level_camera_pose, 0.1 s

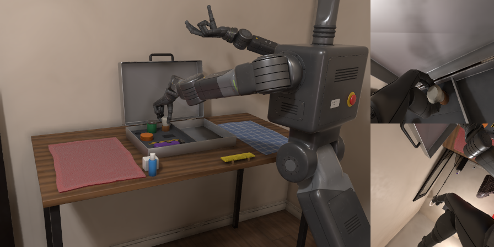R 56 -11 1522, -60 -80 1, -78 59 -22, 96, tips 15 -12 123, 23 106 124, 6 106 125, -10 40 66, -22 39 60. L -81 477 1557, 1 100 1, 66 0 -75, 33, tips 15 -21 124, 23 -71 125, 6 -68 125, -10 -42 56, -22 -42 51. Base. Camera 560, 1 30 95, 100 -4 0
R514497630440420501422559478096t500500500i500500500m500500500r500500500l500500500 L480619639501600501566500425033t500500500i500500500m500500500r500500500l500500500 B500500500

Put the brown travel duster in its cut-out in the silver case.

R520504643447434553418524449096i499500500m499500500 L480619639501600501566500425019t501485497i499508498m500505499
